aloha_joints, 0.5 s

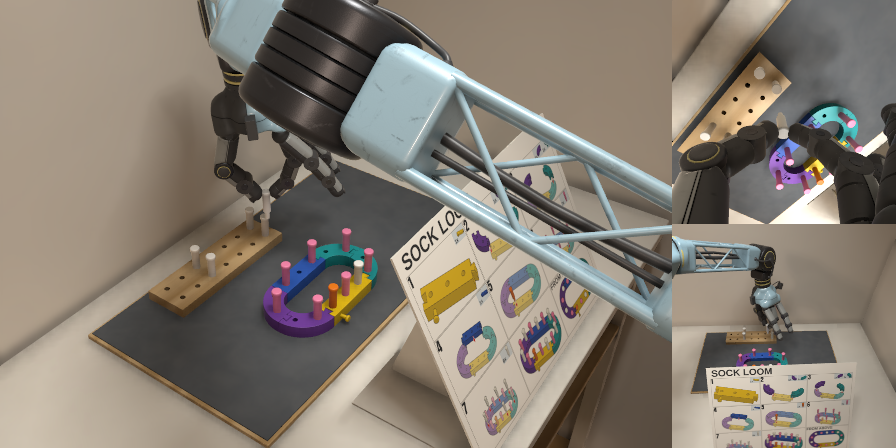R joints -8 73 -57 62 50 72 98, 868 -266 140, -9 -8 -99, -75 -65 12, 9, tips 0 -18 175, 30 106 171, 0 14 177, -30 106 171. Torso joints 554. Base. Camera 205 522 823, 45 -67 -59, -82 -57 2
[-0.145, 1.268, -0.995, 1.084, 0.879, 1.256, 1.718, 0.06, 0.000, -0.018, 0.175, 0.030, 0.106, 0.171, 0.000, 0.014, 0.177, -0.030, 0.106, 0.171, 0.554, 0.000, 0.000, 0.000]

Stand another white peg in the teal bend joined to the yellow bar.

[-0.185, 1.114, -0.971, 1.493, 0.857, 1.028, 1.211, 0.00, 0.000, -0.010, 0.172, 0.030, 0.096, 0.176, 0.000, 0.002, 0.173, -0.030, 0.097, 0.175, 0.553, 0.000, 0.000, 0.000]
